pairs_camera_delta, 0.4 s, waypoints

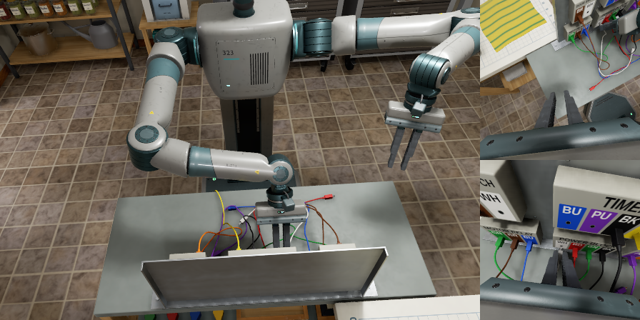R 116 273 985, 6 96 26, -100 6 1, 11. L 429 9 976, -5 84 55, -95 -20 23, 22. Base. Camera 1002, -5 -64 -77

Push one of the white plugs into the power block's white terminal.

R: position x=+1 y=+16 z=-14 rotation rx=-0.4 ry=+0.1 rz=+0.0 grip=-11 | L: position x=+0 y=+0 z=+0 | base forward=+0 left=+0 turn_left=+0.0
